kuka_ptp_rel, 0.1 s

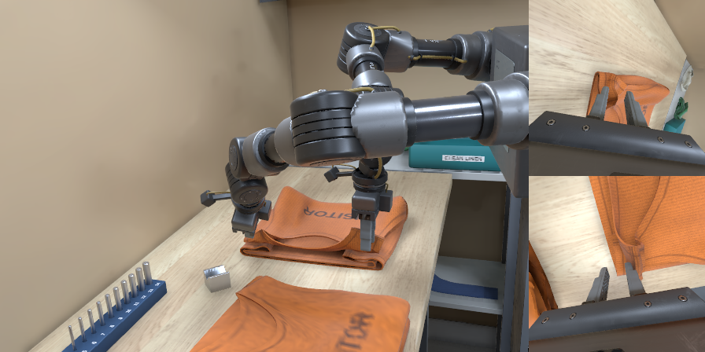R joints 101 -20 -108 93 -70 8 30, 394 106 966, 5 -3 -100, -14 -99 3, 29. L joints 93 25 -115 80 -26 16 -28, 653 72 976, 19 -63 -76, -11 -78 62, 29. Torso joints 788. Base. Camera 318 1142 1470, 25 -91 -32, -97 -24 -8

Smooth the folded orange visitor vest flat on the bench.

R: PTP_REL {A1 1.50, A2 1.42, A3 1.59, A4 2.49, A5 -0.29, A6 -0.62, A7 1.00}
R: GRIP(30.7)
L: PTP_REL {A1 2.48, A2 -0.91, A3 -0.27, A4 1.88, A5 -2.71, A6 -2.53, A7 1.58}
